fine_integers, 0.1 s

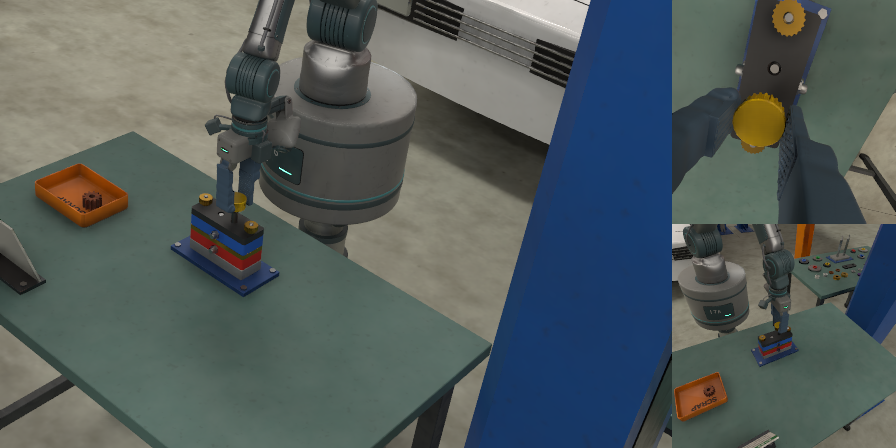R 433 237 152, 0 1 -100, -98 -21 0, 37. Base. Camera 1369 1477 1170, -57 -60 -56, -77 62 12
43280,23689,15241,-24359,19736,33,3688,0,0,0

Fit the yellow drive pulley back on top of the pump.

43332,23652,14710,-24311,19873,-89,20,2,5,2
